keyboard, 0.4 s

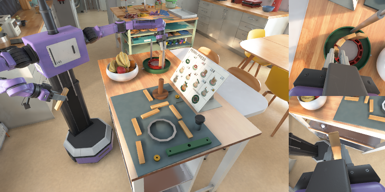R -452 554 671, 46 71 53, 75 0 -66, 26. L 165 605 1396, 17 93 -33, -89 0 -46, 20. Base. Camera 1674, -1 64 77, 100 1 0

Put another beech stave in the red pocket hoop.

R> d49 r1 w66 x25 L> a35 r74 s37 k1 q1 j5
